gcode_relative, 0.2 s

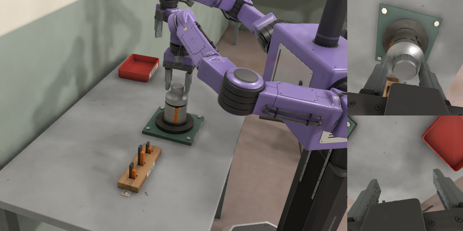R 403 -448 208, 0 0 -100, 44 -90 -1, 94. L 415 -165 155, 0 -1 -100, -89 46 0, 53. Base. Camera 674 861 722, -20 -82 -54, -98 19 7

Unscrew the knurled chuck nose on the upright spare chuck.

T2 G91 G1 X0.0 Y-0.3 Z-0.5 A0.5 B-0.1 C-24.0 S53.1
